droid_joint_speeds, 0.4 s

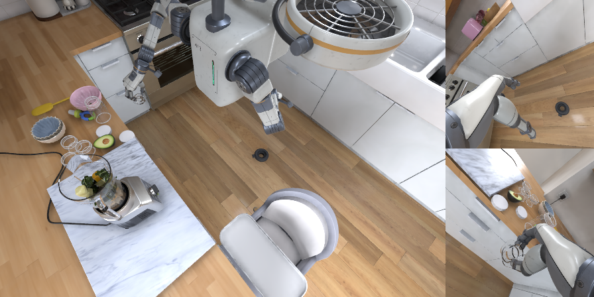R joints 101 111 -144 132 -165 37 -129, 284 -339 996, 3 -15 -99, 100 10 1, 29, tips 15 23 124, 23 68 126, 7 66 125, -10 43 55, -22 42 51. L joints -19 18 -126 74 -6 -37 -38, -329 62 828, -3 -6 -100, 94 33 -5, 96, tips 15 12 123, 24 -106 124, 6 -106 125, -10 -40 66, -22 -39 60. Torso joints 753. Camera 478 535 1825, -34 -38 -86, -77 64 1

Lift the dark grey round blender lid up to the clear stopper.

[0.00, 0.00, 0.00, 0.00, 0.00, 0.00, 0.00, 0.85, 0.004, 0.002, -0.002, 0.000, 0.000, 0.000, 0.000, 0.000, 0.000, 0.000, 0.000, 0.000, 0.000, 0.000, 0.000, 0.00, 0.00, 0.00, 0.01, 0.00, 0.00, 0.01, 0.00, 0.000, 0.000, 0.000, 0.000, 0.000, 0.000, 0.000, 0.000, 0.000, 0.000, 0.000, 0.000, 0.000, 0.000, 0.000, -0.091]
